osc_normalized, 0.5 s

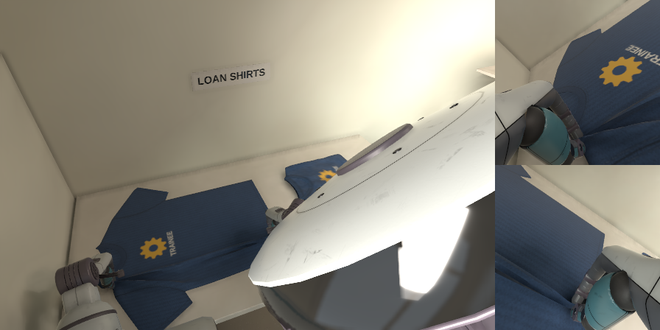R 636 -195 22, 0 1 -100, 100 -1 0, 0, tips 20 52 151, 25 71 154, 5 67 152. L 639 408 21, 0 0 -100, -100 1 0, 0, tips 20 -50 151, 25 -71 153, 6 -69 153. Base. Camera -43 155 959, 74 -26 -62, -34 -94 -1

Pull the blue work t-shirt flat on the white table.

[0.088, 0.003, 0.268, 0.000, 0.000, 0.000, 1.00, 0.000, 0.000, 0.000, 0.000, 0.000, 0.000, 0.000, 0.000, 0.000, 0.093, 0.003, 0.268, 0.003, 0.010, -0.001, 1.00, 0.000, 0.000, 0.000, 0.000, 0.000, 0.000, 0.000, 0.000, 0.000, 0.000, 0.000, 0.000]
